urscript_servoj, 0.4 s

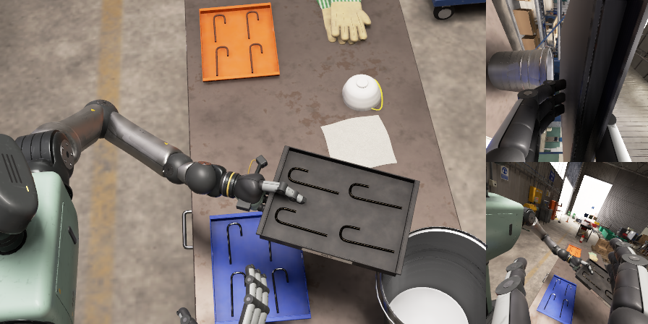R joints 58 56 -16 107 -65 59 140, 439 -153 576, -20 98 -7, 89 21 40, 126, tips 0 -75 145, 23 74 147, 0 74 147, -23 74 147. L joints 10 53 -31 128 12 -24 -137, 613 170 332, 92 -39 4, -5 -1 100, 0, tips 0 7 144, 23 -9 147, 0 -8 146, -23 -8 147. Torso joints 791. Camera 502 -667 1738, 0 56 -83, 100 -7 -5
servoj([1.0150, 0.9739, -0.2743, 1.8714, -1.1289, 1.0279, 2.4509]) # right
rq_move(0) # right
set_thumb([0.000, -0.075, 0.145]) # right
set_index([0.023, 0.074, 0.147]) # right
set_middle([0.000, 0.074, 0.147]) # right
set_ring([-0.023, 0.074, 0.147]) # right
servoj([0.1696, 0.9189, -0.5381, 2.2400, 0.2079, -0.4153, -2.3833]) # left
rq_move(255) # left
set_thumb([0.000, 0.007, 0.144]) # left
set_index([0.023, -0.009, 0.147]) # left
set_middle([0.000, -0.008, 0.146]) # left
set_ring([-0.023, -0.008, 0.147]) # left
set_torso([0.791])

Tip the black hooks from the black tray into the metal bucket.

servoj([1.0104, 0.9744, -0.2687, 1.8754, -1.1267, 1.0279, 2.4540]) # right
servoj([0.4658, 0.7330, -0.6342, 2.0614, -0.0605, -0.4631, -2.2846]) # left
set_thumb([0.000, -0.021, 0.125]) # left
set_index([0.023, 0.010, 0.138]) # left
set_middle([0.000, 0.011, 0.137]) # left
set_ring([-0.023, 0.011, 0.137]) # left
